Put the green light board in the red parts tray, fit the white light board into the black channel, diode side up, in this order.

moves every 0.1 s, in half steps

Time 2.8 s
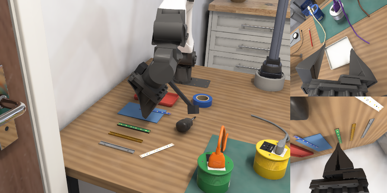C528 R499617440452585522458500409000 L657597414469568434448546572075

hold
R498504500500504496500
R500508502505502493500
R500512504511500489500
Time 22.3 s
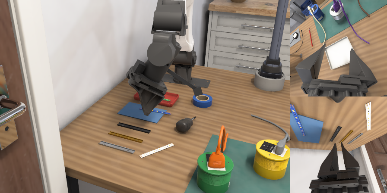C528 R500614438454589500518509402015 L657597414469568434448546572075

R498514310486434502500
R499526339488444503500
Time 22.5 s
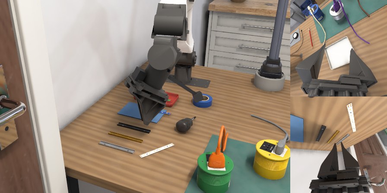C528 R500614423454588489533505406015 L657597414469568434448546572075

R499538371492452501500
R501544407496464502500
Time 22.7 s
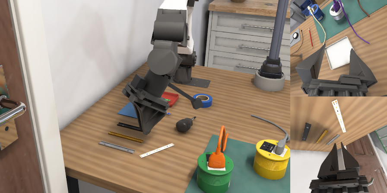C528 R499616415455587483542504409015 L657597414469568434448546572075

R503544438498474500500
R503532458
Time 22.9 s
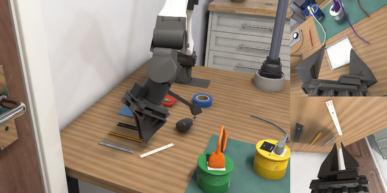C528 R499619412456588481547505412015 L657597414469568434448546572075

hold
R505508472496490500500
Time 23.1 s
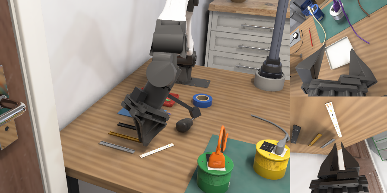C528 R499621411456588481548505413015 L657597414469568434448546572075

hold
R505502476
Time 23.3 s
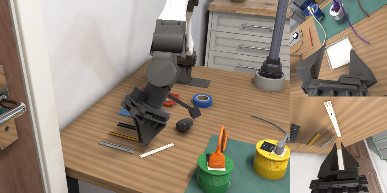C528 R499620411456588480549505413015 L657597414469568434448546572075

hold
hold
hold
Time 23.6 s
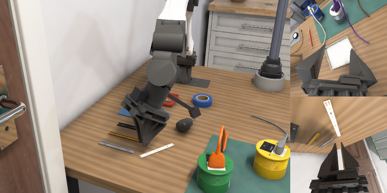C528 R499620410456588480550505413015 L657597414469568434448546572075

R498500480491496505511
R492496479489496509500
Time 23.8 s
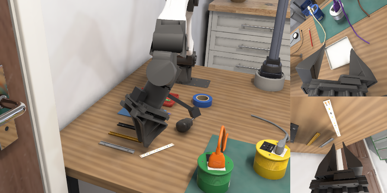C528 R498620410456587479550504413026 L657597414469568434448546572075

R494504481489494511500
R497520488
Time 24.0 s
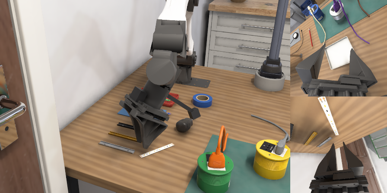C528 R498620409455586477550503414026 L657597414469568434448546572075

R502548504501494506500
R507566513508494503500
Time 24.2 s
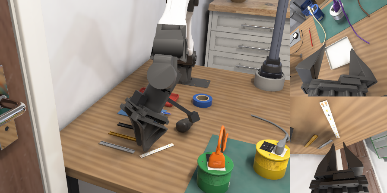C528 R498623410455586477551504414026 L657597414469568434448546572075

R507562513508496501500
R505556511508496501500
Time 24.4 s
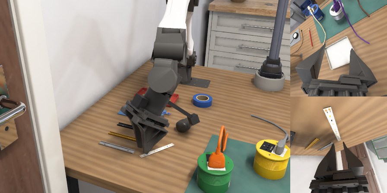C528 R498625410455586477551504414026 L657597414469568434448546572075

R505550509
hold
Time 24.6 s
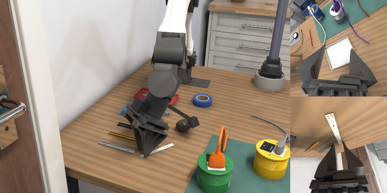C528 R498628411455587478551505414026 L657597414469568434448546572075

hold
hold
hold
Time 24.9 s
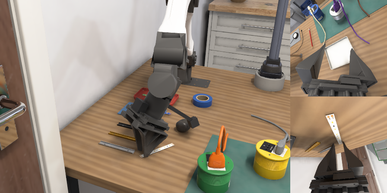C528 R498628411455586478552505415026 L657597414469568434448546572075

R504528504504498500482
hold
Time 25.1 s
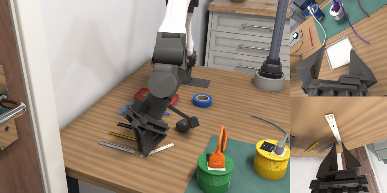C528 R498628410455586478552505415010 L657597414469568434448546572075

hold
R505526507506498501497
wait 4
R503498508504500500500
R501470512502504502500
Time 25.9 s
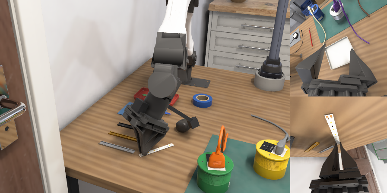C528 R498628410455586477552505415009 L657597414469568434448546572075

R490444519500510502500
R479418528498518504500
